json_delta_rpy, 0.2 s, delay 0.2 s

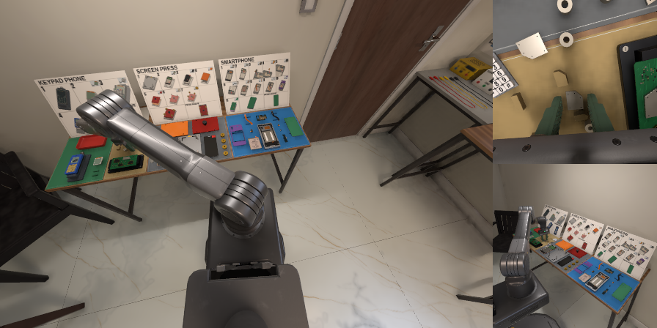R 493 590 792, 0 0 -100, -100 1 0, 34. Base. Camera -100 0 1514, 52 -3 -85, -6 -100 0

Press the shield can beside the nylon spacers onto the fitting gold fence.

{"arm": {"position": {"x": -0.5, "y": 0.1, "z": -0.4}, "grip": 0.14}}
